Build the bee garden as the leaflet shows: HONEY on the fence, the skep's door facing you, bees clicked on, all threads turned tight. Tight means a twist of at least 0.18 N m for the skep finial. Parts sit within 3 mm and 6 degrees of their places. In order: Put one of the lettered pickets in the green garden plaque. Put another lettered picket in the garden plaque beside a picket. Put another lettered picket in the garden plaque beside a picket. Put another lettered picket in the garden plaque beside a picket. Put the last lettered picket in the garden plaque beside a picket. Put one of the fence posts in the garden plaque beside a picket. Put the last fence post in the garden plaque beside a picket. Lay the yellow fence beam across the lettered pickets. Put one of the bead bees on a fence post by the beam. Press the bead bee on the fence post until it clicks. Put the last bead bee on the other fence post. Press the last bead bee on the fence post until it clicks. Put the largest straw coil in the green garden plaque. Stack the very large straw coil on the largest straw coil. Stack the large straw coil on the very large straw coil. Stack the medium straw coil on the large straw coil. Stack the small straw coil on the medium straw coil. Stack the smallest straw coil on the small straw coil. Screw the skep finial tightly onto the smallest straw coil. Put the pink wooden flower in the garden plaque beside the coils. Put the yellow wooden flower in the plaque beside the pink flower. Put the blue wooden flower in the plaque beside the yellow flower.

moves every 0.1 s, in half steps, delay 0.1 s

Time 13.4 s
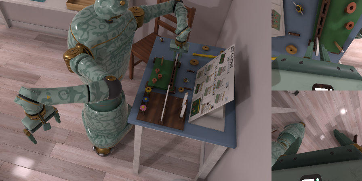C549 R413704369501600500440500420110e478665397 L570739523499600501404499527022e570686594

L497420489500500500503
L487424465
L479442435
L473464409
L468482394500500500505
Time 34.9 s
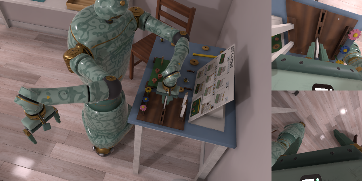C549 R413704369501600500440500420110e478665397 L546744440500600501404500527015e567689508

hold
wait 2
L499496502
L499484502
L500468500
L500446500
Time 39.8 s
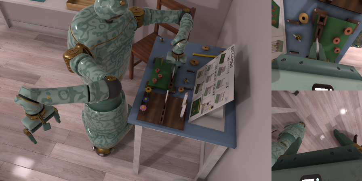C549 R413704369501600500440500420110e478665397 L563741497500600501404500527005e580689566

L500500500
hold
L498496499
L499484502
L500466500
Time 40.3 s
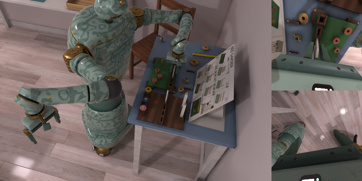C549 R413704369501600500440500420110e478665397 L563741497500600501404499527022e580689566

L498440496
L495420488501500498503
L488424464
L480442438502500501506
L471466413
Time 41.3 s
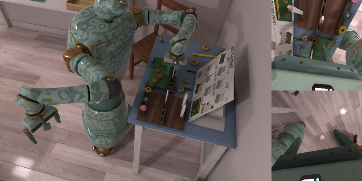C549 R413704369501600499440500420110e478665397 L553719465500600502404499527034e577672532

L480530438
L488546464496500500503
L495542484
L498528495
L498514499
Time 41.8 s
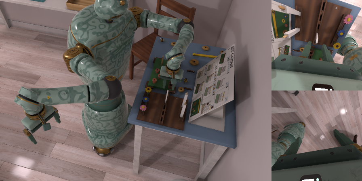C549 R413704369501600500440500420110e478665397 L548726450500600501404500527037e572677518

hold
hold
hold
L499508502
L499518502
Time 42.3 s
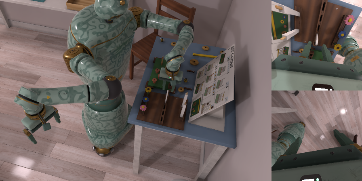C549 R413704369501600500440500420110e478665397 L548728450500600500404500527037e572678518

L500534500
L502546501e501540498
L499548502
L499546502
L499534502
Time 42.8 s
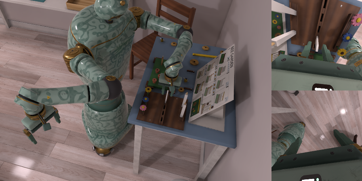C549 R413704369501600500440500420110e478665397 L548739450500600501404500527037e573686518

L499520502500500500478
L500508500
L500502500500500500469
hold
hold
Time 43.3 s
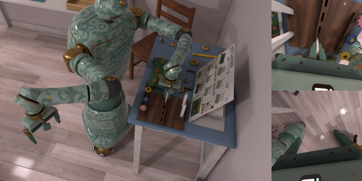C549 R413704369501600500440500420110e478665397 L548744450500600501404500527005e573690518

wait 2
L497486501
L499468502
L502448508
L506432522
L515424547
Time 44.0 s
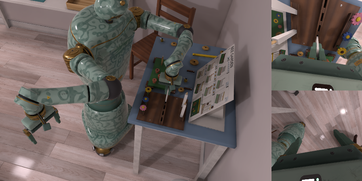C549 R413704369501600500440500420110e478665397 L549735451500600500404500527005e573685518

L523422573
L528430589
L530436597e520460594
L529444595e513470590
L527454586
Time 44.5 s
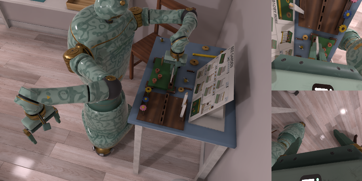C549 R413704369501600500440500420110e478665397 L556716473500600499404500527005e579672538

L523478573
L519508556
L511548534
L505578516
L501582507
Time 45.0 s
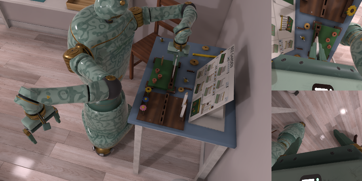C549 R413704369501600500440500420110e478665397 L561719488500600501404500527005e581672556

L499570502
L499550502
L499530502
L499512502
hold
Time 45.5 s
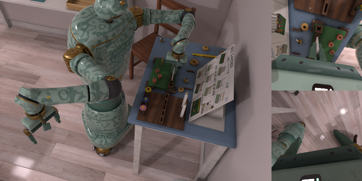C549 R413704369501600500440500420110e478665397 L561734488500600501404499527005e582683557

L500498500
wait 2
L500502500
L500504500
L499506502
L499508502
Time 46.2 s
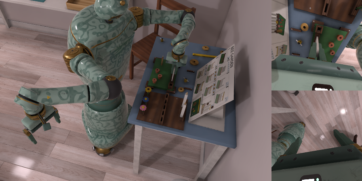C549 R413704369501600500440500420110e478665397 L561734488500600501404500527005e582684557

L499510502
L500510500
L500508500
L499508502e499514502
L499510502
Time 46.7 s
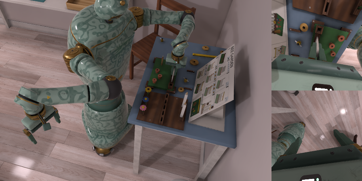C549 R413704369501600500440500420110e478665397 L561737488500600501404500527005e582685557

L500510500
L500508500
L500508500
L499510502
L499510502
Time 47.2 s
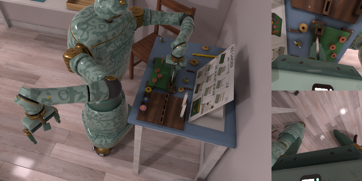C549 R413704369501600500440500420110e478665397 L561740488500600501404500527005e581688557

hold
hold
L500502500500498500517
hold
L500502500500500500500
hold
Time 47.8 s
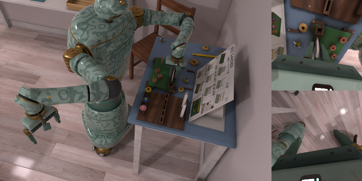C549 R413704369501600500440500420110e478665397 L561741488500600501403500526022e581689557

L497490501
L497476501
L501452498
L501424494
L505416475500500500504
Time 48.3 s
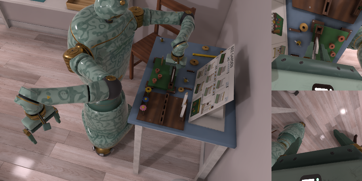C549 R413704369501600500440500420110e478665397 L561735488500600501403500526022e581685557

L512426450
L518444423502500501510
L523462403
L526470393498500499505
L525474390e474494400
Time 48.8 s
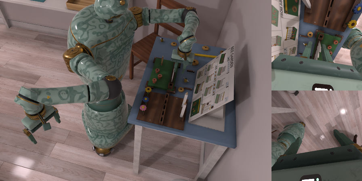C549 R413704369501600499440500420110e478665397 L565718472499600502403499526032e580673541

L524480396498500499503e467500403
L523492407e463506410
L518510427
L510534453
L508544474
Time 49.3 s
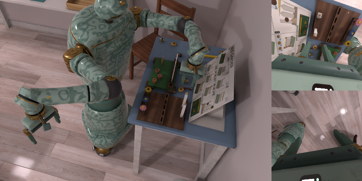C549 R413704369501600499440500420110e478665397 L571714445499600502403498526040e571673515

L503536490
L501520498
L500508500
hold
hold
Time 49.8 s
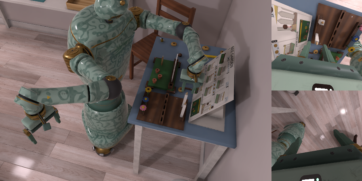C549 R413704369501600500440500420110e478665397 L572722442499600501403499526040e569678512

hold
L499508502
L499520502
L499538502
L499554502
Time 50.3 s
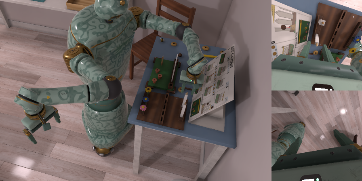C549 R413704369501600500440500420110e478665397 L572725442499600501403499526040e570679513

L500558500
L500552500499502497500
L497538501
L499522502500500500483
L499510502
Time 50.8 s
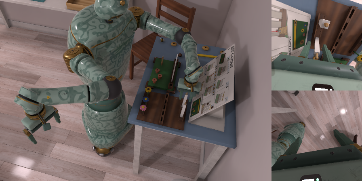C549 R413704369501600500440500420110e478665397 L572739442500600501404500527037e570688513

L497504501500500500476
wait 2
L500500500
L500498500
L500486500
L501468503
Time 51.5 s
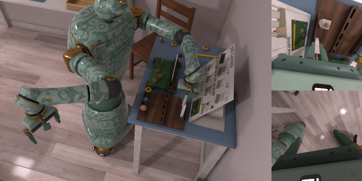C549 R413704369501600500440500420110e478665397 L572740442500600501404500527013e570689513

L499448513
L500434525
L501432556
L500438585
L500448606
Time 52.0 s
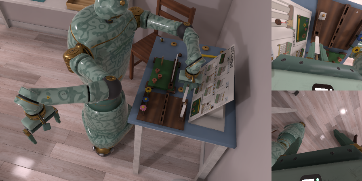C549 R413704369501600500440500420110e478665397 L572726448501600500404501527013e573680519

L501456613
L500460615
L499460616
L500460615
L501460616
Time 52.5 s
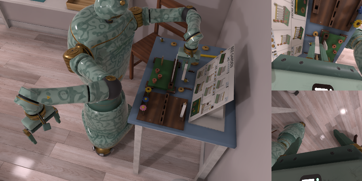C549 R413704369501600500440500420110e478665397 L572714478501600500404501527013e580671549

L501462616e487488608
L500464617
L499472619
L499484616
L500506610
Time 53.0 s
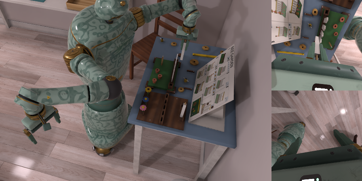C549 R413704369501600500440500420110e478665397 L573704510500600500404501527013e576669579

L500530597
L500560569
L500584541
L499586522
L499572511
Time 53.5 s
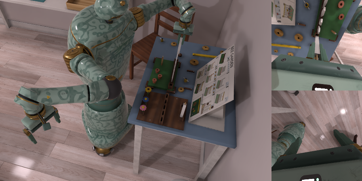C549 R413704369501600500440500420110e478665397 L573716532500600501404500527013e566678601

L500548504
L499528502
L500512500
hold
hold
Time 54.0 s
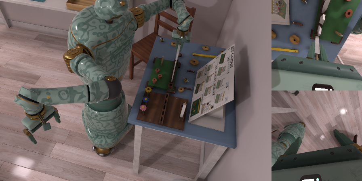C549 R413704369501600500440500420110e478665397 L572728533500600501404500527013e564682604

hold
L499500502
L499502502
L500506500
L500508500
L500510500
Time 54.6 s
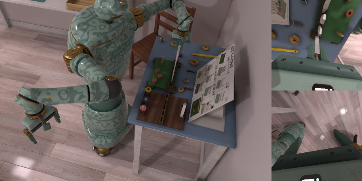C549 R413704369501600500440500420110e478665397 L573729533500600501404500527013e564682604

L499510502
L499510502
L499508502
L500508500
L500510500
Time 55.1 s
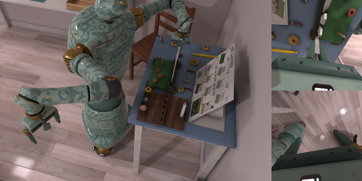C549 R413704369501600500440500420110e478665397 L573732533500600501404499527013e563683604

L500510500
L499510502
L499510502
L500508500
L500508500
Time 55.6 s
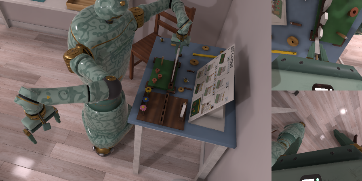C549 R413704369501600500440500420110e478665397 L573735533500600501404500527013e563684604

L498510499
L497508501
hold
hold
L500502500
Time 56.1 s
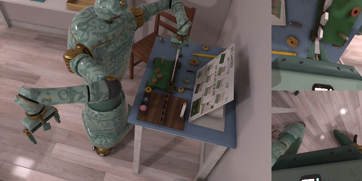C549 R413704369501600500440500420110e478665397 L572737533500600501404500527013e563684604

hold
L499500502
hold
hold
hold
L500500500500500500517
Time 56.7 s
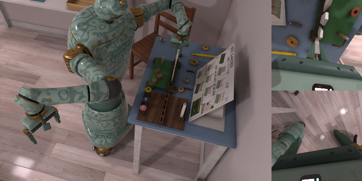C549 R413704369501600500440500420110e478665397 L573737533500600501404500527013e563684604

hold
hold
hold
L499494502
L499482502
L500460500
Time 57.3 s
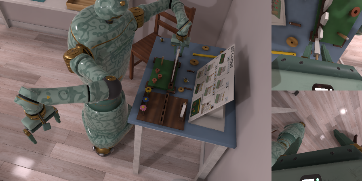C549 R413704369501600500440500420110e478665397 L573736533500600501404500527030e563684604

L499432497
L498418487
L497424469
L497440443502498501503
L496466413
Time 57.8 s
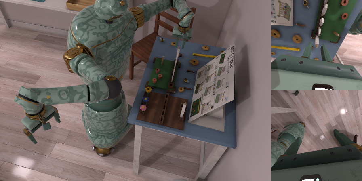C549 R413704369501600499440500420110e478665397 L572719530500600500404500527030e566680600

L494484393500500500505
L493492386
L493494386
L493496386
L491496385497500501504
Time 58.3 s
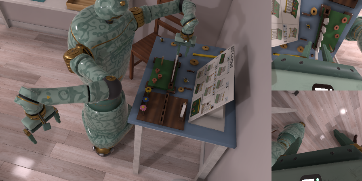C549 R413704369501600499440500420110e478666397 L571714502500600502403500526035e579673571

L493496386
L494496384
L492496383
L494496384
L493496386
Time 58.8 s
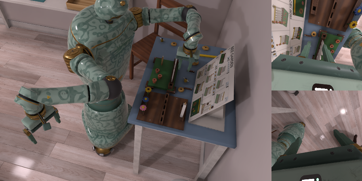C549 R413704369501600499440500420110e478666397 L570712470499600502403499526039e579670540

L493496386
L494496384
L495500387
L495508399
L496520417
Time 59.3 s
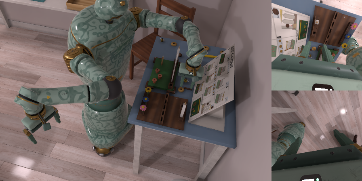C549 R413704369501600499440500420110e478666397 L568711438499600502403499526039e566669509

L496540445
L499548469
L501538487
L502522497
L500510500
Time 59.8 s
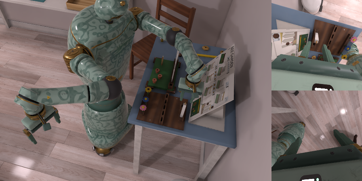C549 R413704369501600500440500420110e478665397 L567720425499600501403499526039e554675495

L500502500
hold
hold
L499508502
L499522502
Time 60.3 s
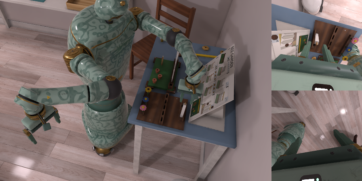C549 R413704369501600500440500420110e478665397 L567722425500600500404500526039e554676495

L500540500
L502552501
L502556501
L499554502
L499538502
